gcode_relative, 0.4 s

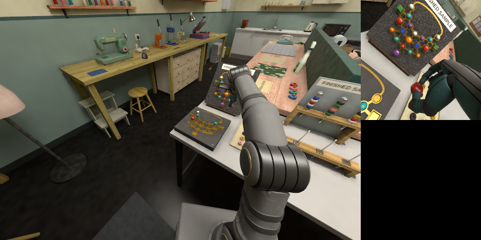R 579 -22 167, 0 0 -100, 84 -55 0, 10, tips 15 23 91, 15 53 92, 6 38 52. Base. Head 8 42. Camera 39 172 528, 73 10 -68, 14 -99 0

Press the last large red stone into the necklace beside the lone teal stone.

G91 G1 X0.4 Y0.0 Z-0.2 A0.0 B0.0 C0.0 S0.0
M100 (base) 2.5 24.2 2.0
